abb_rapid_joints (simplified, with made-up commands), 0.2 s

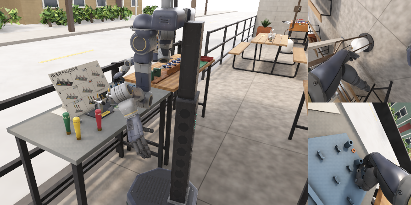R joints 68 48 -86 57 49 -36 -17, 537 -450 4, -3 -21 -98, 99 14 -7, 3, tips 18 33 106, 19 59 108, 6 43 71, -10 41 63, -21 39 56. L joints -3 2 93 114 -32 -100 -28, -29 462 139, -58 -43 -69, 5 -87 49, 96, tips 15 12 123, 21 -106 124, 4 -106 125, -13 -107 122, -28 -104 102. Torso joints 735. Base. Camera -269 1202 682, 26 -87 -42, -96 -30 3
T_ROB_R: MoveAbsJ [67.8,48.0,-86.1,56.7,49.1,-36.0,-16.8], v10, fine, tool0;
T_ROB_R: g_MoveTo 2.7;
T_ROB_R: Set_thumb [17.9,33.3,106.2];
T_ROB_R: Set_index [18.6,58.6,107.8];
T_ROB_R: Set_middle [6.4,43.4,70.7];
T_ROB_R: Set_ring [-9.5,40.6,62.5];
T_ROB_R: Set_little [-21.0,39.1,56.4];
T_ROB_L: MoveAbsJ [-2.6,2.2,93.0,114.0,-32.2,-99.6,-28.2], v10, fine, tool0;
T_ROB_L: g_MoveTo 96.0;
T_ROB_L: Set_thumb [15.0,12.0,123.1];
T_ROB_L: Set_index [21.1,-105.7,124.2];
T_ROB_L: Set_middle [4.0,-106.2,125.3];
T_ROB_L: Set_ring [-12.5,-106.9,121.5];
T_ROB_L: Set_little [-28.1,-104.4,102.2];
Set_torso [735.3];
Set_base [0.0,0.0,0.0];

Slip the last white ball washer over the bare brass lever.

T_ROB_R: MoveAbsJ [67.8,47.9,-86.2,56.6,49.1,-36.0,-16.9], v10, fine, tool0;
T_ROB_R: g_MoveTo 0.3;
T_ROB_R: Set_thumb [17.8,37.4,105.1];
T_ROB_R: Set_index [19.3,54.7,106.4];
T_ROB_R: Set_middle [6.5,43.4,68.6];
T_ROB_R: Set_ring [-9.5,40.6,60.2];
T_ROB_R: Set_little [-21.0,40.1,54.4];
T_ROB_L: MoveAbsJ [-2.7,2.2,93.1,114.1,-32.3,-99.6,-28.2], v10, fine, tool0;
Set_base [-0.1,-0.1,0.0];
